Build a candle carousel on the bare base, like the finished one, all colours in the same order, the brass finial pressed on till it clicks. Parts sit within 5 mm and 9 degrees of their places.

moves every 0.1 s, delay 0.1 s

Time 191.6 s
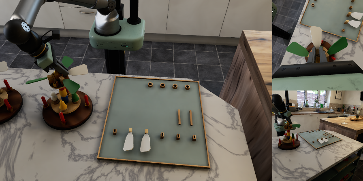C546 R434658426545588516532501405011e408611507

R500500500
hold
R500500500500501500510
R500500500500501501506
hold
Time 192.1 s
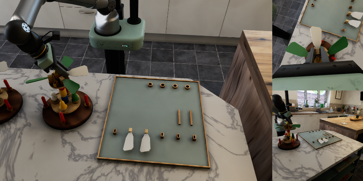C546 R434658426545588516531501405017e408611507

hold
R500499500
R500492500
R501484499500499500500
R502480499499495503500
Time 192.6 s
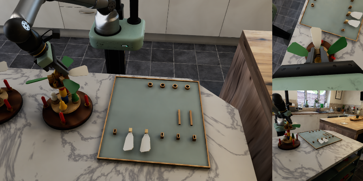C546 R434655426545588516532501405017e410610507

R504481497497492506500
R508484495496489509500
R511490492495487511500
R518498489494486511500
R523504486494486510500
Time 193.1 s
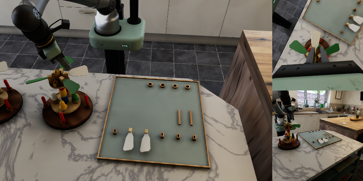C546 R440648422526595516551501414017e421607502

R527511484494486510500
R529517482493486509500e519503491
R529520482492486509500e516503492
R530522482491487509500e515502493
R530524482491487508500
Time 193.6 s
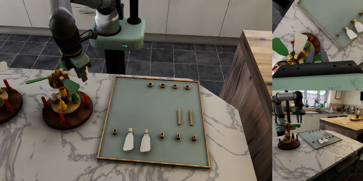C546 R456657413505600506572501431017e431608496

R529525482490486507500
R529525481490486507500
R529524482490486506500
R529525482489486506500
R528525482489486505500
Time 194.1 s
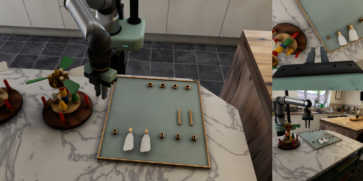C546 R472671402492599487588501453017e439610493

R530526482489486505500
R529527482488487504500
R529527482488486503500
R528527483488486503500e507511493
R525526484488487502500
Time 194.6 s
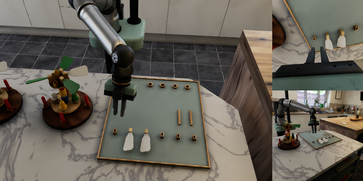C546 R488686392491593463597501478017e445615489

R522523487489488501500
R516519491493492501500
R511515494496496500500
R506508497
R501502499
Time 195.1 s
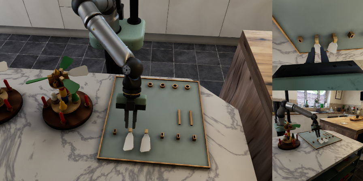C546 R496696388496588452600500491017e448618486

R500500500500500500500
hold
R500500500500500500508
hold
hold
hold
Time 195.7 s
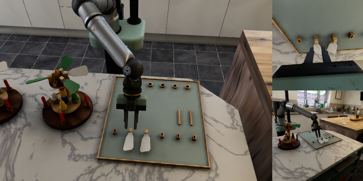C546 R496696388496587452600500491025e448618486

hold
R499503501
R498508501501500500500
R498511501
R499512500
R500510500
R500508500
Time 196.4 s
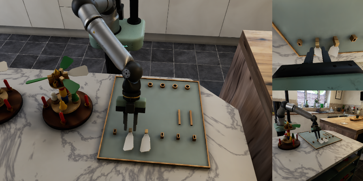C546 R495701388496588453600500491025e448621485

hold
hold
hold
R500500500500500501475
hold
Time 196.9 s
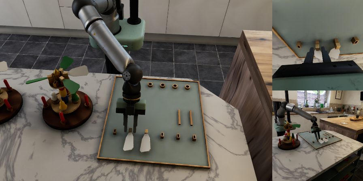C546 R495702388495588453600500491013e448621485

hold
hold
R500495500
R500488500
R500482500500501500500
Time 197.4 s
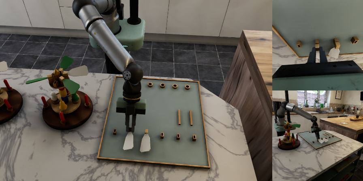C546 R495700388495588453600501491011e449620486

R499481501500503500500
R498478504500508500500e501490505
R496474508500514500500
R493471512500517500500
R492469515499518500500
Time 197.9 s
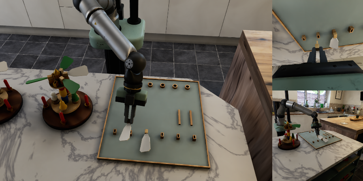C546 R493686391486588454596500472011e450612489

R491469517500519500500
R491469519500519500500
R490470521500518500500
R489471522500518501500
R489472521500519501500
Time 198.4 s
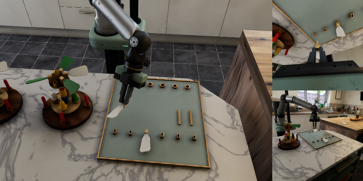C546 R488669402471587461580500440011e454600497

R489474520501519500500e502488510
R486476520501518500500
R483478519500518500500
R481477519500519500500
R477479519500519501500
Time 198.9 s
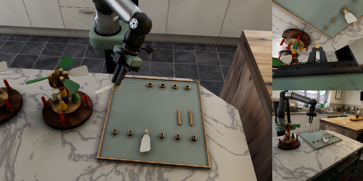C546 R480656413459587474554500416011e454592504

R474481518500518501500
R472482517500518500500
R470485515500519500500
R470487513501519500500
R468489512501518501500
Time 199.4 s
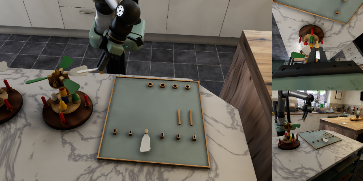C546 R464646422452587490520500402011e452588509

R466492511500518501500e489499503
R466493510500518500500
R465495509500518500500
R464496508500519501500
R464497508500519500500
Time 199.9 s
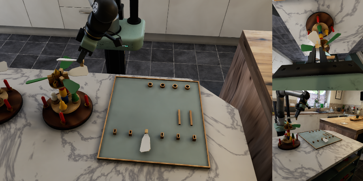C546 R445642428451587507485500401011e446588510

R464499507500518500500
R465500506500518501500
R468503504500518501500
R472507502500518500500
R477509501501518500500
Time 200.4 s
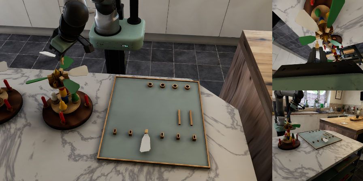C546 R426644431457587524451500413011e440592507

R481513498501518501500
R486516496500514501500
R491515495500507500500
R495510496500503500500
hold
